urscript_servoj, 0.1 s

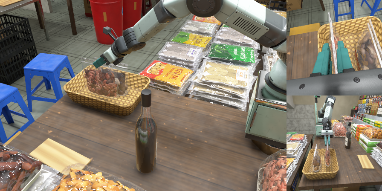R joints 68 56 -25 84 138 12 62, 62 -763 214, 1 -78 -63, -100 -1 0, 16. Camera 874 -191 757, -74 -33 -59, -40 91 0
servoj([1.1896, 0.9841, -0.4437, 1.4686, 2.4058, 0.2168, 1.0805])
rq_move(212)

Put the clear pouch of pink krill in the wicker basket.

servoj([1.1503, 1.0597, -0.5160, 1.4672, 2.4819, 0.2796, 1.0747])
rq_move(254)
